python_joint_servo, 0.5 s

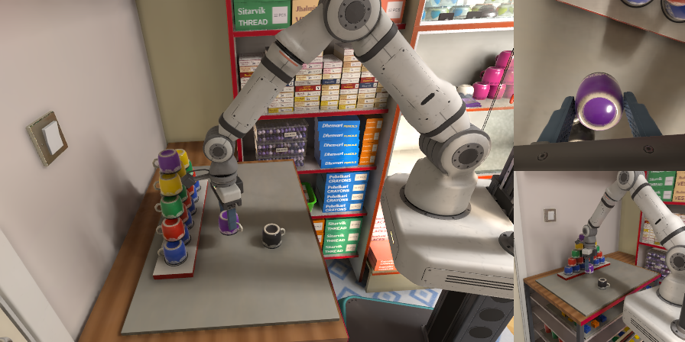R joints -13 39 102 0 39 -24, 591 118 909, 0 0 -100, 59 -80 0, 55. Torso joints 539. Base. Camera 366 706 1441, 20 -83 -53, -98 -21 -4
arm.servo_j([-0.219, 0.679, 1.781, -0.003, 0.681, -0.414])
arm.gripper.move(0.055)
torso.move(0.539)
base.move(0.000, 0.000, 0.000)

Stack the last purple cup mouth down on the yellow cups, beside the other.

arm.servo_j([-0.188, 0.519, 1.670, 0.001, 0.959, 0.308])
arm.gripper.move(0.043)
